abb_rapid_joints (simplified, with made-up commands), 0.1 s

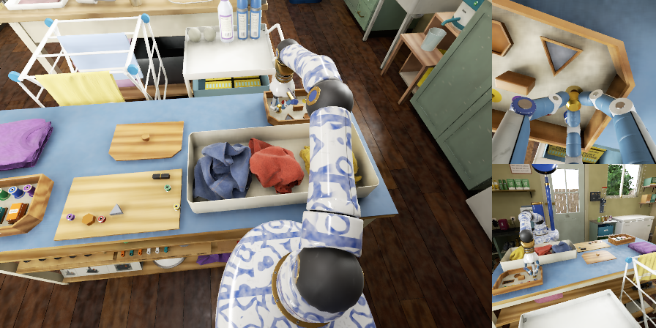R joints 16 71 30 45 -32 65 -70, 718 -60 39, 9 -2 -100, 22 98 0, 14, tips 0 -16 146, 13 8 146, -13 7 146. Torso joints 527. Base. Camera 9 144 738, 54 -5 -84, -10 -100 0
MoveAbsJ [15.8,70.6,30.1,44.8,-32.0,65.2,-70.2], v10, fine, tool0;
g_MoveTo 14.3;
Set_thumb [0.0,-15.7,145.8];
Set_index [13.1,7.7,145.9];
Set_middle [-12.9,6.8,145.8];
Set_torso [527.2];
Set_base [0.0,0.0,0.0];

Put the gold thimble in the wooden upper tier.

MoveAbsJ [15.8,70.9,30.0,44.9,-32.1,64.8,-70.2], v30, fine, tool0;
g_MoveTo 0.0;
Set_thumb [0.0,-8.5,142.7];
Set_index [3.2,2.1,140.7];
Set_middle [-5.4,1.0,141.6];
